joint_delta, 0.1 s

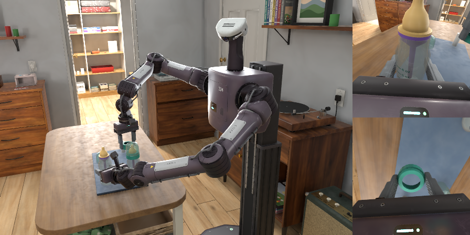R joints 115 40 -123 97 -71 16 -141, 502 -233 110, 1 0 -100, 96 27 1, 57. L joints 58 22 -82 63 -10 27 -124, 637 -98 73, 32 -92 -21, -95 -33 0, 57. Torso joints 681. Base. Camera 739 1116 698, -33 -89 -32, -94 35 -3

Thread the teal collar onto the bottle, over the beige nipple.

R521432518436467553458495 L500500500499500501500491 B500500500
